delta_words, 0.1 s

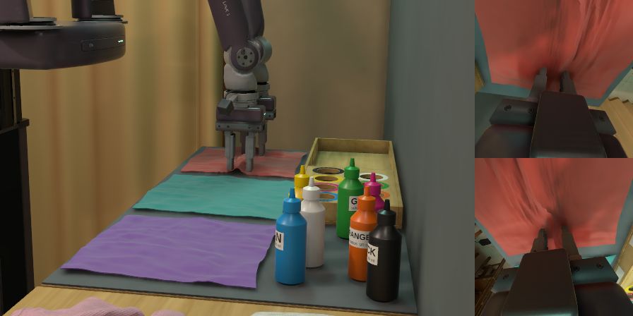R 9 324 1437, 0 100 0, 98 1 -18, 29. L 40 324 1593, 0 100 0, -98 0 18, 29. Base. Camera 337, 0 21 98, 100 -1 0

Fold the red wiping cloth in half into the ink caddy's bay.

R left 1 down 3 tipaway 0 close 8 L down 2 tipleft 1 close 7 B500500500
